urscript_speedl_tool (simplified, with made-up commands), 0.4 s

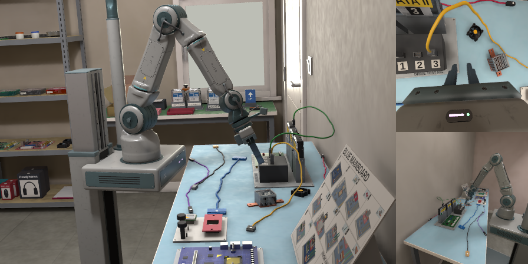R 188 470 1637, 40 89 -19, -7 -18 -98, 23. Base. Camera 571, -1 22 98, 100 5 0

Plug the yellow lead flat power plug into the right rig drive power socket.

speedl(in_tool([-0.073, 0.206, 0.052, -0.02, -0.70, -0.83]), a=5)
rq_move(202)
set_base([0.000, 0.000, 0.000])
